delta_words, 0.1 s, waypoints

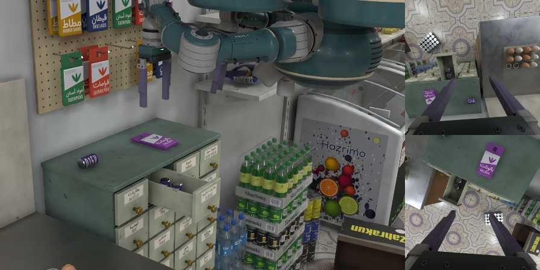R 61 416 1590, -14 99 -8, 24 12 96, 80. L -107 371 1288, 0 100 0, -55 0 -84, 80. Camera 752, 1 34 94, 100 -4 0

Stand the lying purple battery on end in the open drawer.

R down 47 L down 48
